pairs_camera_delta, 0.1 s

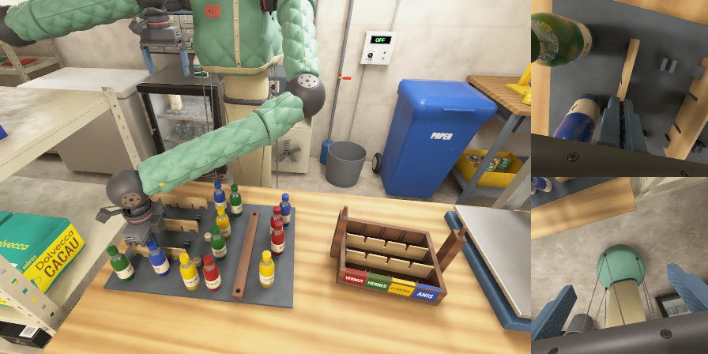R -310 -341 823, 1 78 63, -98 -10 14, 110. L -302 189 701, 1 78 62, 11 -62 78, 3. Base. Camera 643, -1 -78 -62

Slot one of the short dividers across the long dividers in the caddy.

R: rotation rx=+0.0 ry=+0.0 rz=+0.1 | L: position x=+0 y=-1 z=-1 grip=-3 | base forward=+0 left=+0 turn_left=+0.0
